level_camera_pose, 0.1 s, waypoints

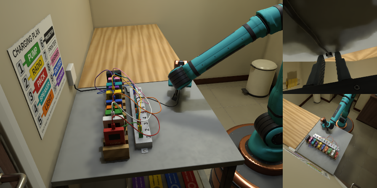R 183 584 1023, 15 59 80, -98 0 19, 22. Base. Camera 1399, -2 53 85, 100 4 0
R546646506515559580402500519022 B500500500

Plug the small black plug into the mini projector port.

R546646505515559580402500519000
